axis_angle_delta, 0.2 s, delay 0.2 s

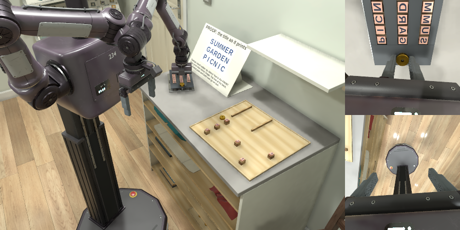R 306 -30 426, 0 0 -100, 0 -100 0, 110. L 11 619 53, 0 0 -100, 83 56 0, 27. Base. Camera 887 -611 1004, -48 62 -62, 81 59 -4

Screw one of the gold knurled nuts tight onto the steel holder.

right position: 0.0 0.0 0.0
left position: 0.1 0.1 0.0; rotation: 0.00 0.00 -1.00 52.6; gripper: 1.5
base: 0.0 0.0 0.0
